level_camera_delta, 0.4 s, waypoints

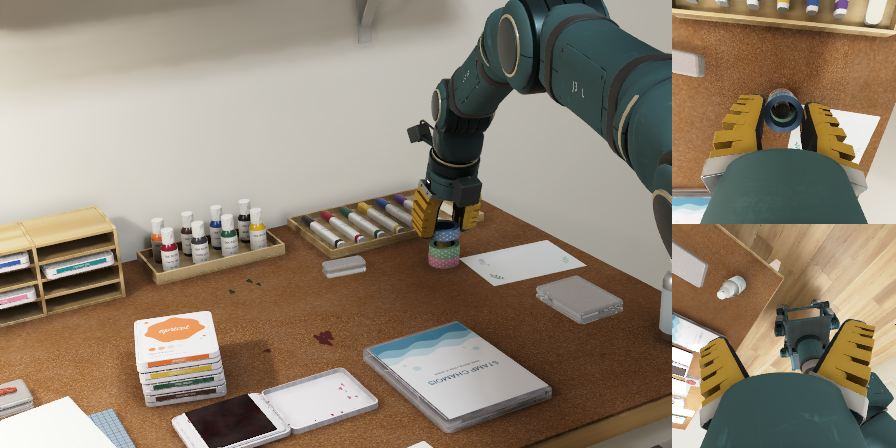R 485 363 1044, 0 100 0, 95 0 -31, 87. L 125 552 1360, -12 95 28, 93 0 37, 38. Camera 613, -2 37 93, 100 5 0

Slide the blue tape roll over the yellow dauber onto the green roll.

L500513500500500500526
